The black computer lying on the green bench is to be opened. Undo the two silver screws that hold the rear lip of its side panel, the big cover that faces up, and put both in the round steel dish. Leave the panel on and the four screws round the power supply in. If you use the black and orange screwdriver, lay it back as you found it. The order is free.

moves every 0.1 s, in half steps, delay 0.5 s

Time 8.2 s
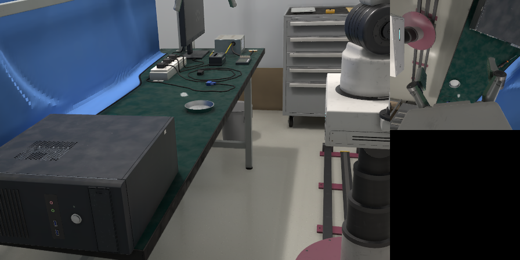C521 R506534551499600498403499476126e629442566

hold
R500504500
R500512500e500510500
R500522500e500524500
R500536500e500538500
R500546500e500546500
R500558500e498550500
R500562500e496552500
R500560500e498552500
R500554500e500552500
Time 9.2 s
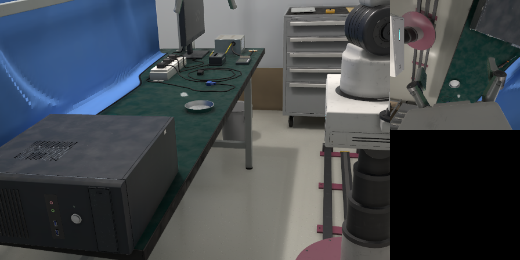C521 R506536551499600498403499476126e629444566

R500550500e500552500
R500552500e500552500
R500550500e500552500
R500552500e500552500
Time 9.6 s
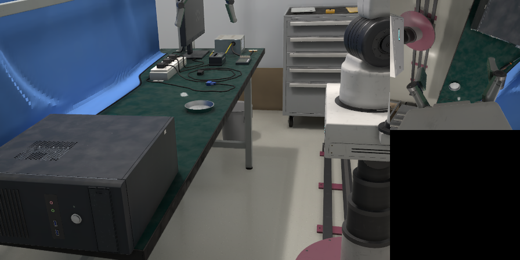C521 R506545551499600498403499476126e629452566

R500552500e500552500
R500550500e500552500
R500550500e500552500
R500550500e500552500
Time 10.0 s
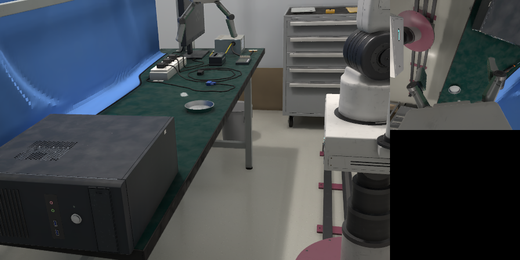C521 R506554551499600498403499476126e629461566

R500552500e500552500
R500550500e500552500
R500552500e500552500
R500552500e500552500
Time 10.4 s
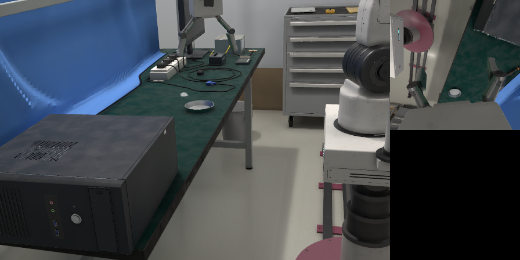C521 R506563551499600498403499476126e629470566

R500552500e500552500
R500548500e502552500
R500540500e504552500
R500528500e504542500
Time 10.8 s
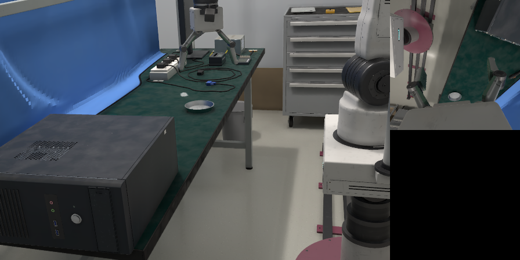C521 R506572551499600498403499476126e629479566

hold
R500506500
hold
hold
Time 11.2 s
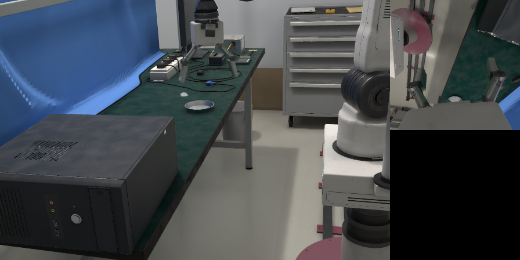C521 R506581551499600498403499476126e629488566

R481508510494504501460
R460514521488510503460
R436522534480516504460
R424526539476520505460
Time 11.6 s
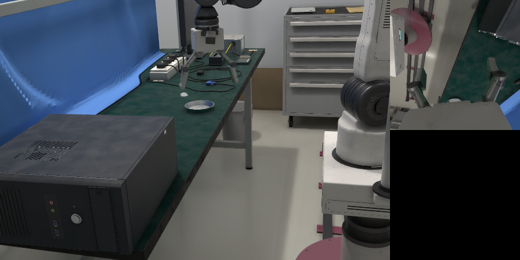C521 R506585551499600498403499476126e630494566

R411530547473522507460
R402534552471524508468
R396534555469526508500
R392534557467526508500
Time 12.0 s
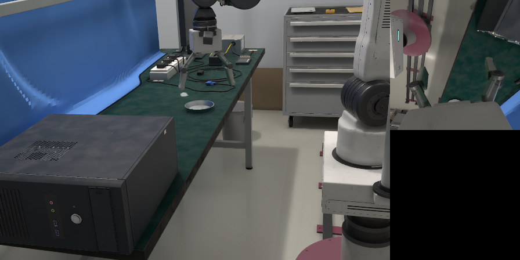C521 R503586552498600495403497478114e627493565

R394534557467526510500
R392534557467526510500
R392534557469526510500
R392534557469526508500
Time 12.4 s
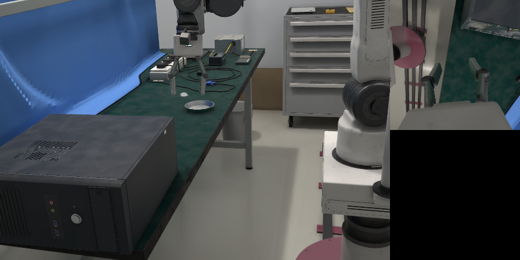C521 R488591560493598480401492491058e614493565

R394534557467528508500
R392534557467528508500
R392534557467528508500
R392534559467526510500
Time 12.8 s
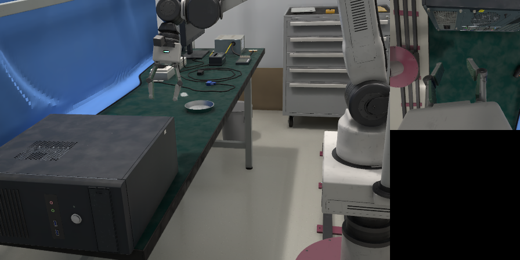C521 R470597570484592463401487509055e596496570

R394534559469526510500
R394532557469526510500
R398532555469526508500
R402530552469526508500
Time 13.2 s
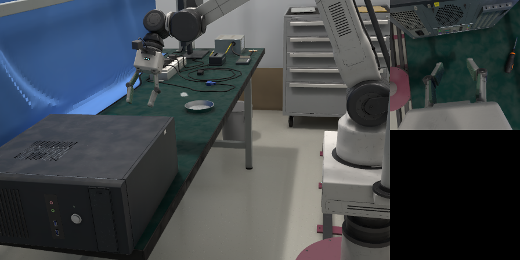C521 R451603580473582449405486528055e578502578

R410528551473524507500
R417526546475522507500
R426524541479518507500
R434520538481516506500
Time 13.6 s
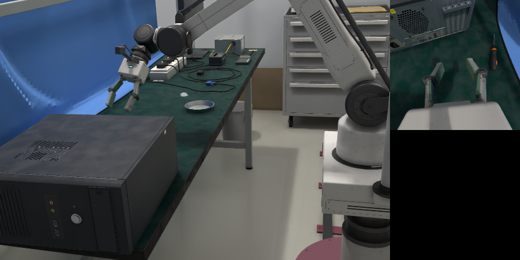C521 R432608590461569439411489544055e562512587

R442518533482514504500
R449516526484514504500
R466510518488510503500
hold
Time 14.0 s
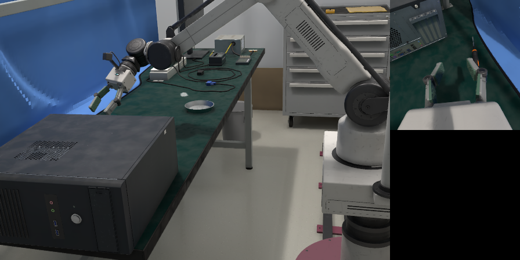C521 R416613599449556435419494558055e550523595

hold
R500500500
hold
R498504498
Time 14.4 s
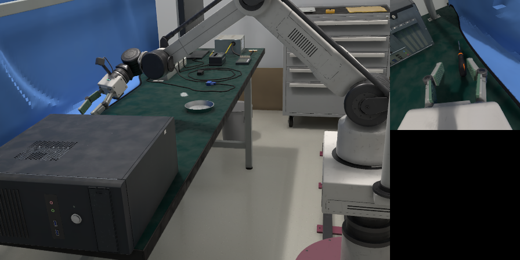C521 R405617605442547434424499565055e543532600

R491516493
R484530486500498500500
R479540480
R479542478500496500500
R479540480
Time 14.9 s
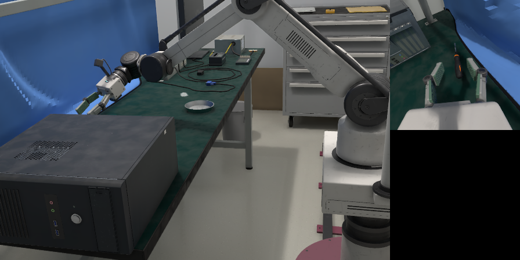C521 R403617606440545434426500567055e542534601

R482538484
R484536488
R489532489500498500500
R493530493
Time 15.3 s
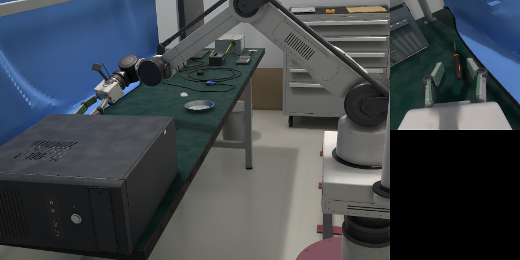C521 R401621604441545433425500567055e540537601

R495526495
R498524498
R498518498
R500510500
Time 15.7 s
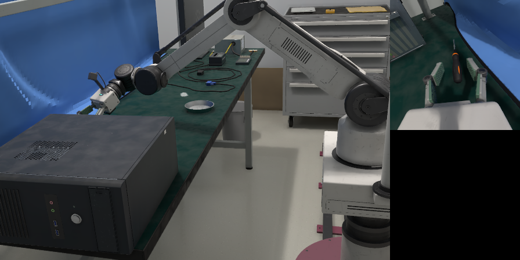C521 R397628601441545433425500566055e535542600

hold
R500502500
R500502500502500500485
hold
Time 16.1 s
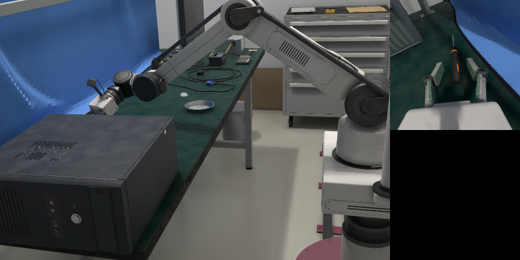C521 R396633600442545432424500565055e533545601

hold
hold
hold
hold
